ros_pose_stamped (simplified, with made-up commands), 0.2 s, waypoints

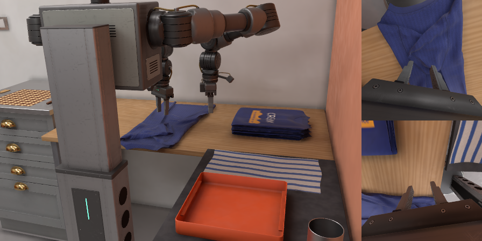R 390 -290 162, 1 0 -100, -97 -26 -1, 44. L 431 -50 123, 2 5 -100, 52 85 5, 44. Base. Camera -1057 -637 628, 90 30 -33, 31 -95 -4
right_pose: {position: {x: 0.3898, y: -0.2900, z: 0.1615}, orientation: {x: -0.792, y: 0.610, z: -0.001, w: 0.003}}
right_gripper: {position: 0.0439}
left_pose: {position: {x: 0.4308, y: -0.0498, z: 0.1228}, orientation: {x: 0.273, y: 0.962, z: 0.026, w: 0.005}}
left_gripper: {position: 0.0440}
base: {forward: 0.0000, left: 0.0000, turn_left: 0.000}

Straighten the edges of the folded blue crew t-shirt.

right_pose: {position: {x: 0.3896, y: -0.2901, z: 0.1614}, orientation: {x: -0.792, y: 0.610, z: -0.001, w: 0.003}}
left_pose: {position: {x: 0.4347, y: -0.0157, z: 0.1394}, orientation: {x: 0.315, y: 0.949, z: 0.015, w: 0.001}}
base: {forward: 0.0001, left: 0.0000, turn_left: 0.000}
